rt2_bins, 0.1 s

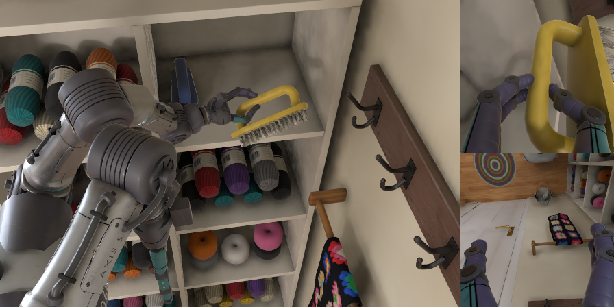R 235 -70 292, 6 0 -100, 0 100 0, 83, tips 0 -50 96, 8 49 97, -8 49 97. L 421 328 152, 95 30 -7, 24 -86 -45, 10, tips 0 12 95, 8 -8 97, -8 -10 97. Camera 269 -363 798, 10 65 -75, 99 -15 0

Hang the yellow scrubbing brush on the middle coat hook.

0 128 128 128 128 128 128 0 128 128 128 128 128 128 128 128 128 129 118 130 123 118 120 255 128 128 128 128 128 128 128 128 128
